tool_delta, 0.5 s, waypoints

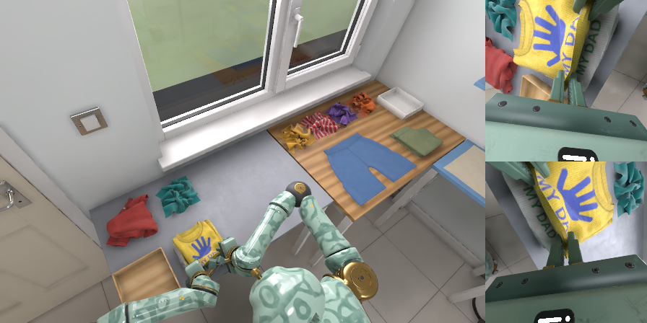R -35 975 329, -43 81 40, -37 -57 73, 8. L -115 977 268, -22 81 54, 54 56 -63, 8. Base. Camera 1049, 4 79 61, 100 -5 0

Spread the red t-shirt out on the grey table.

R500485487538500499526 L499518486463500500526 B500500500
